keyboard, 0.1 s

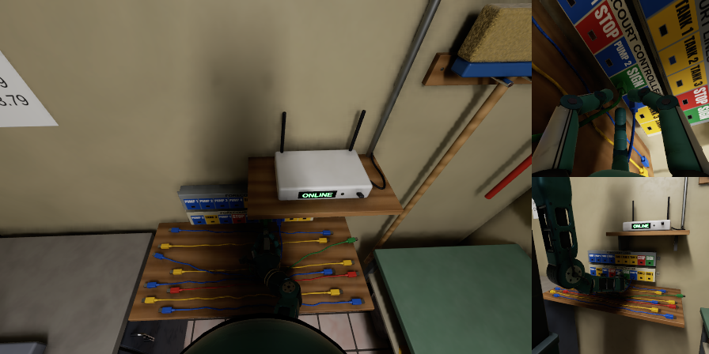R 0 776 427, -4 9 100, 86 -50 8, 26, tips 0 -21 153, 18 10 153, -18 10 152. Base. Camera 1733, 0 73 68, 100 0 0

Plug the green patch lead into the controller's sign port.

> a8 r10 s8 k1 q2 z6
